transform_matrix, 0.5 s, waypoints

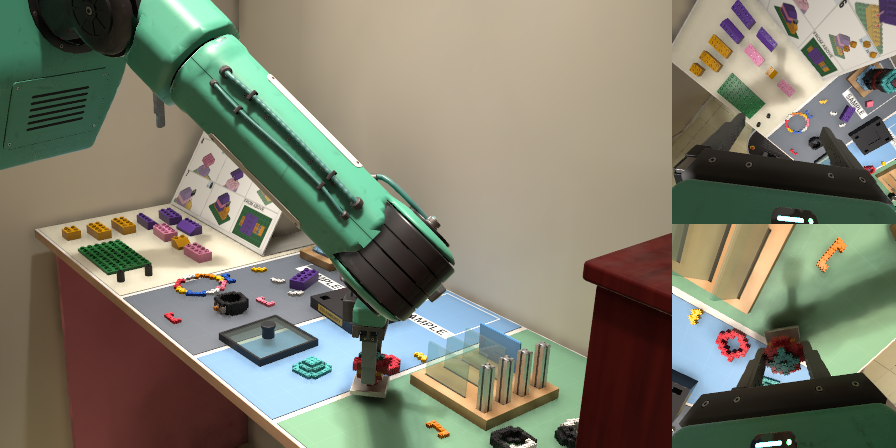R 415 -362 49, 0 0 -100, -91 -41 0, 52. L 659 240 291, 0 0 -100, 29 -96 0, 110. Base. Camera -616 -992 709, 78 53 -34, 57 -82 2
right matrix: 0.414 -0.910 0.001 0.415 -0.910 -0.414 0.004 -0.362 -0.004 -0.002 -1.000 0.049; gripper: 0.052
left matrix: 0.956 0.294 0.004 0.659 0.294 -0.956 -0.003 0.240 0.003 0.004 -1.000 0.291; gripper: 0.110
base: 0.000 0.000 0.000

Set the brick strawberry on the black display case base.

right matrix: 0.203 -0.979 0.001 0.481 -0.979 -0.203 0.006 -0.317 -0.006 -0.002 -1.000 0.097; gripper: 0.047
left matrix: 0.956 0.294 0.004 0.660 0.294 -0.956 -0.003 0.241 0.003 0.004 -1.000 0.291
